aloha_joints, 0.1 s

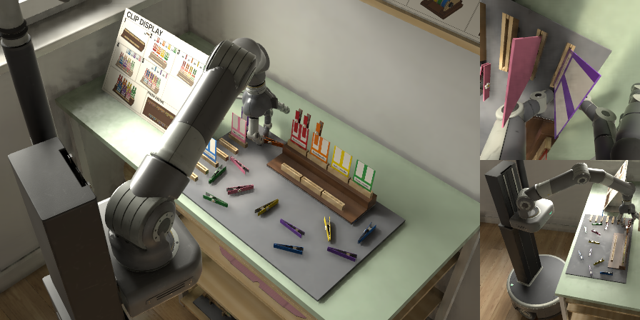R joints -23 60 23 72 -52 64 8, 628 370 33, 9 -11 -99, 85 52 1, 23, tips 0 -24 176, 30 125 157, 0 22 178, -30 125 157. Torso joints 732. Base. Camera -231 -852 1361, 38 61 -69, 84 -54 0
[-0.403, 1.053, 0.398, 1.256, -0.911, 1.121, 0.131, 0.15, 0.000, -0.024, 0.176, 0.030, 0.125, 0.157, 0.000, 0.022, 0.178, -0.030, 0.125, 0.157, 0.732, 0.000, 0.000, 0.000]

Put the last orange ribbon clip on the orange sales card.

[-0.395, 1.054, 0.404, 1.259, -0.904, 1.110, 0.130, 0.09, 0.000, -0.020, 0.176, 0.030, 0.124, 0.158, 0.000, 0.018, 0.178, -0.030, 0.125, 0.157, 0.732, 0.000, 0.000, 0.000]
